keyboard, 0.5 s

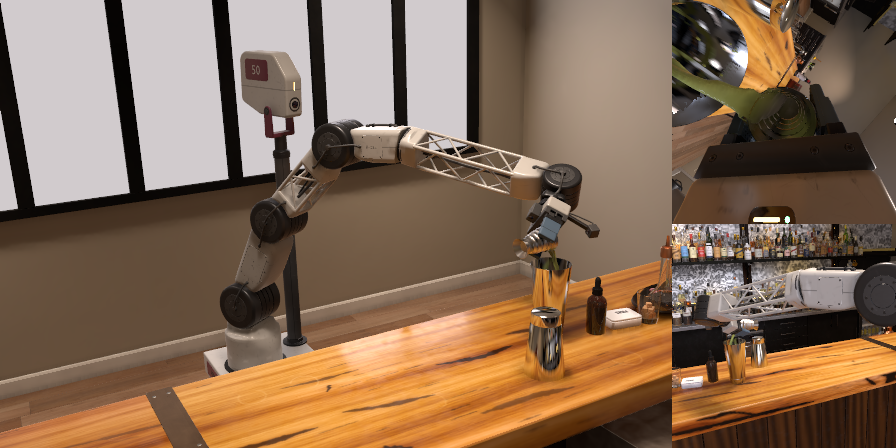R 436 484 1498, -46 47 -75, 26 -74 -63, 58. Camera 719, -1 27 96, 100 5 0

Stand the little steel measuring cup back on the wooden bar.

> d10 r4 w7 k10 j17 x10
